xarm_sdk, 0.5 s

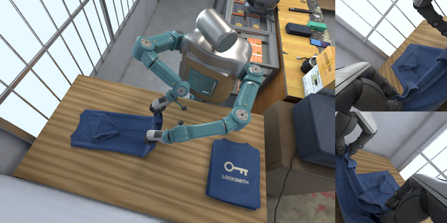R 516 -102 177, 15 -14 -98, 71 -67 20, 0, tips 15 36 125, 21 49 125, 3 49 125. L 668 -24 176, 17 -16 -97, -38 90 -21, 1, tips 16 -34 125, 21 -50 126, 4 -49 125. Base. Camera 894 187 1045, -43 -24 -87, -55 83 4
right.set_servo_cartesian([516.2, -101.6, 176.7, 168.4, -0.2, 46.8])
right.set_gripper_position(0)
right.move_thumb(14.8, 36.1, 124.8)
right.move_index(21.1, 48.9, 125.2)
right.move_middle(3.3, 49.1, 125.2)
left.set_servo_cartesian([668.0, -24.4, 176.4, -167.8, 5.4, -156.0])
left.set_gripper_position(5)
left.move_thumb(15.5, -34.1, 124.8)
left.move_index(21.3, -50.1, 125.6)
left.move_middle(4.1, -49.2, 125.4)
base.move(0.0, 0.0, 0.0)

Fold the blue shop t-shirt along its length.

right.set_servo_cartesian([518.0, -102.3, 177.1, 168.1, -0.2, 46.8])
right.move_thumb(20.3, 77.3, 102.3)
right.move_index(17.8, 22.2, 110.3)
right.move_middle(4.8, 36.2, 117.4)
left.set_servo_cartesian([669.5, -24.9, 177.5, -167.6, 6.1, -155.9])
left.set_gripper_position(0)
left.move_thumb(20.6, -75.4, 103.3)
left.move_index(17.6, -21.4, 109.4)
left.move_middle(5.1, -35.8, 117.0)
base.move(0.3, -1.5, 0.0)
